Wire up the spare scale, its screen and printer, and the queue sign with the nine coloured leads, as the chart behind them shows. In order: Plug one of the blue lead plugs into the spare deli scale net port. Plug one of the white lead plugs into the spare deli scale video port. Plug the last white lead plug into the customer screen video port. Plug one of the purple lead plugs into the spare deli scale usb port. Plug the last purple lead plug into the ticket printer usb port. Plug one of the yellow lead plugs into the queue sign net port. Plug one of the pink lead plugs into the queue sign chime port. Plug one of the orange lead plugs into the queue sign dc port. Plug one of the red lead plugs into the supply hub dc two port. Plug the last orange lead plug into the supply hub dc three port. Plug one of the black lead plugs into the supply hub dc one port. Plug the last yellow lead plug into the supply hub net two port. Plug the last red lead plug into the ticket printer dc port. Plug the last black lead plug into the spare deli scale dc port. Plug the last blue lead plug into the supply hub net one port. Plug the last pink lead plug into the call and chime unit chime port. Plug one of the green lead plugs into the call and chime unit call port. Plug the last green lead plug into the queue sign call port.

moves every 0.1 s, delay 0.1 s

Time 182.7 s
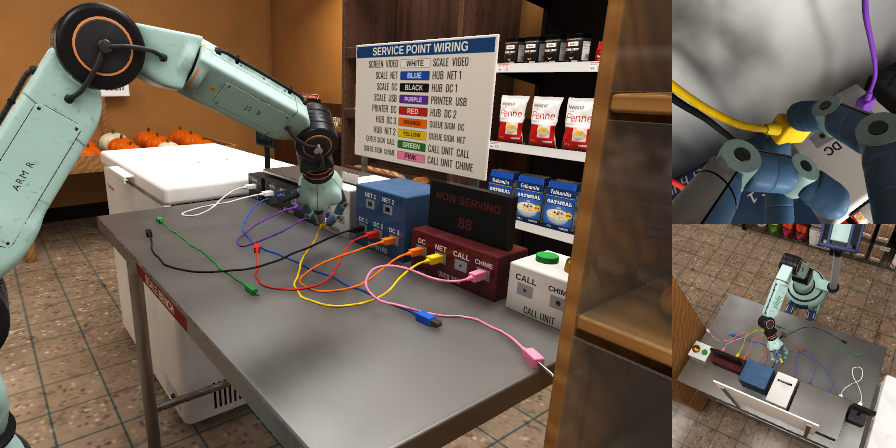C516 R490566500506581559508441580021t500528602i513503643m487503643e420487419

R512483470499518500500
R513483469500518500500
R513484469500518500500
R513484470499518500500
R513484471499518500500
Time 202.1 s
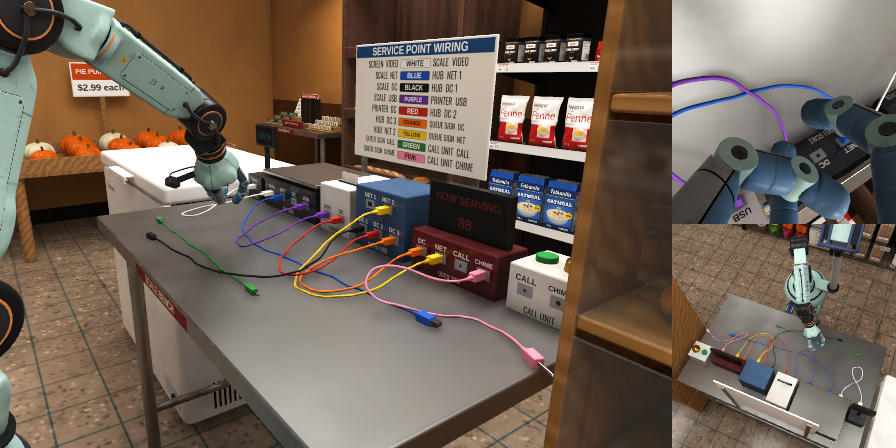C516 R434560515499580560498440580031t500528602i518511647m481510647e399476407

R461501500499481501500
R463502500499481500500
R463504500500481500500
R463506500500481501500
R464508500499481501500
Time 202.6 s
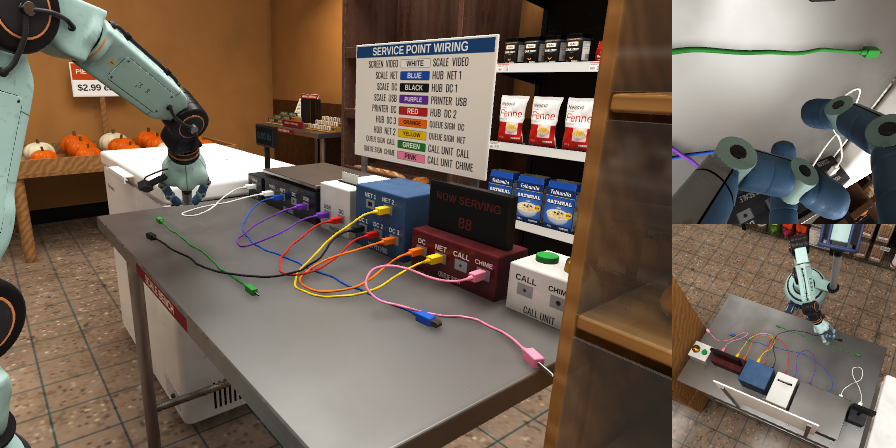C516 R413562515478580555470441574031t500528602i518511647m481510647e398476406

R464510500499481500500
R467512500500481500500
R478518501500483501500
R489521501500485501500
R496515500500491500500
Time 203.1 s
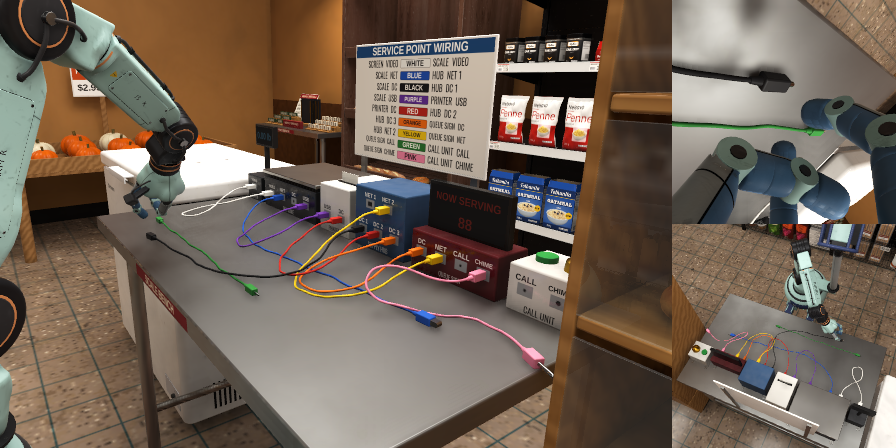C516 R396569515461581544446441560031t500529602i518511647m481510647e400477412

hold
hold
hold
R499510503
R498519504499499500500
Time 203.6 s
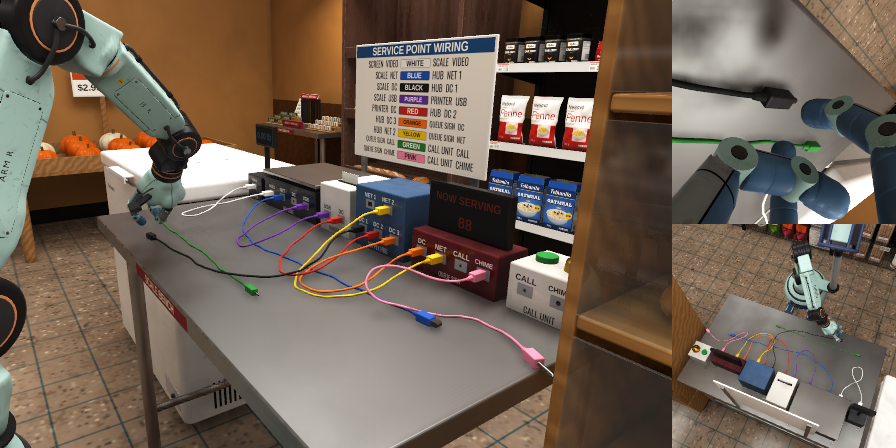C516 R395572515459581542443441557031t500528602i518511647m481510647e401479415

R498521504
R499517502
R500510500
hold
hold
